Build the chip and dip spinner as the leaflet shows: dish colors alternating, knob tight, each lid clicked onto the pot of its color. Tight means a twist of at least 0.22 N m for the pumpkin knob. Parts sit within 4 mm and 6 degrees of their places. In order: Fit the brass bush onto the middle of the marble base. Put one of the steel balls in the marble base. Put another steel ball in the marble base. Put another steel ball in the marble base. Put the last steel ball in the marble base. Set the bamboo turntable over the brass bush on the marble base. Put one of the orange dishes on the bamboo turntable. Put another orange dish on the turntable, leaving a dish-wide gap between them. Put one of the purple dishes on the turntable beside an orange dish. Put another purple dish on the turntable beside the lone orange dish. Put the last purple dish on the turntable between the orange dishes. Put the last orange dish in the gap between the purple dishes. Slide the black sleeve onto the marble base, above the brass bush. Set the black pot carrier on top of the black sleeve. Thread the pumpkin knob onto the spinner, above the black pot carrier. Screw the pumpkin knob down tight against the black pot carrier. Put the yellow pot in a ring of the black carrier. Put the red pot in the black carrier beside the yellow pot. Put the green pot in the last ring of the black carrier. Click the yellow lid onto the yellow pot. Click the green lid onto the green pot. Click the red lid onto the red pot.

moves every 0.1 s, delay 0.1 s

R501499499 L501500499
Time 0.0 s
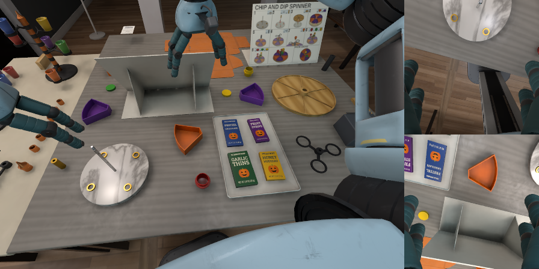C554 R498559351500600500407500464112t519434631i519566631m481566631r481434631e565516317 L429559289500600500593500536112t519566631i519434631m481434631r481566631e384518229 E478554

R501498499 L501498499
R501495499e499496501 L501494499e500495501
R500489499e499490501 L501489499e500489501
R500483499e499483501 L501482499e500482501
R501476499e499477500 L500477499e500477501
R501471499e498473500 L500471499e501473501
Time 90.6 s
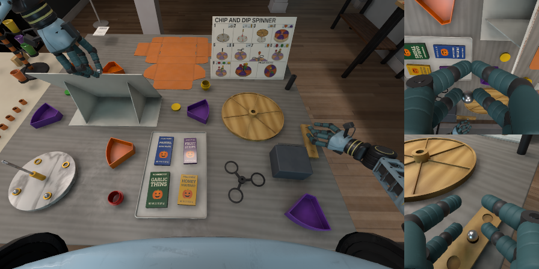C557 R620648352455541579587500549021t519482631i519518631m481519631r481481631e612590249 L419578359526597500500500600000t519506631i519493631m481482631r481509631e393548286 E500557

R500506499
R499507499
R499506499
R499506499
R500506499
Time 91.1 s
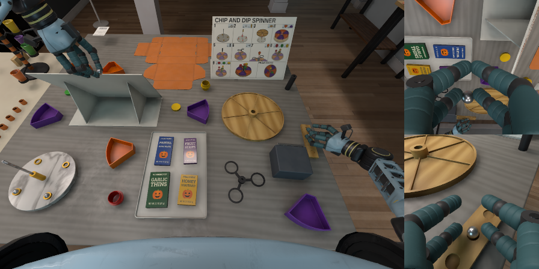C557 R620652352455541579587500549021t519482631i519518631m481519631r481481631e610593251 L419578359526597500500500600000t519506631i519493631m481482631r481509631e393548286 E500557

R500506499
R500504499
hold
R499499499
hold
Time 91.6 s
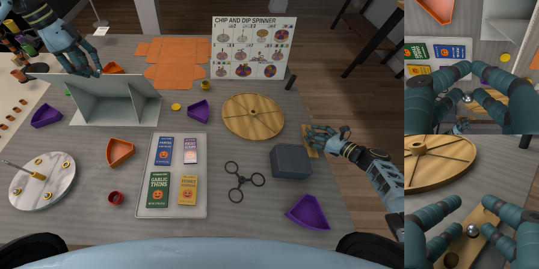C557 R620653353455541580587500549021t519482631i519518631m481519631r481481631e609593253 L419578359526597500500500600000t519506631i519493631m481482631r481509631e393548286 E500557

hold
hold
hold
Rm500499501
hold
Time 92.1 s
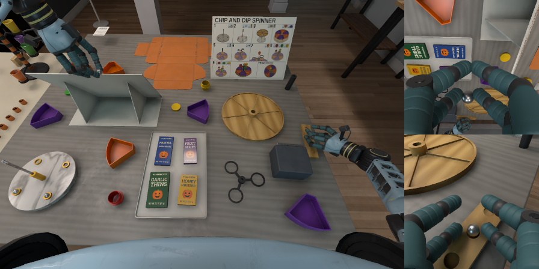C557 R620653353455541579587500549021t519482631i519518631m481519631r481481631e609593252 L419578359526597500500500600000t519506631i519493631m481482631r481509631e393548286 E500557

hold
Li500503498
hold
hold
Rm500500499 Li500503499
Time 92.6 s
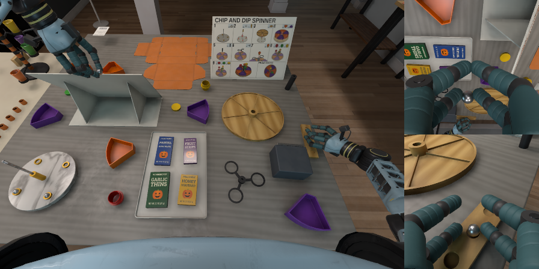C557 R620653353455541579587500549021t519482631i519518631m481518632r481481631e609593252 L419578359526597500500500600000t519506631i519493630m481482631r481509631e393548286 E500557

hold
hold
hold
hold
hold
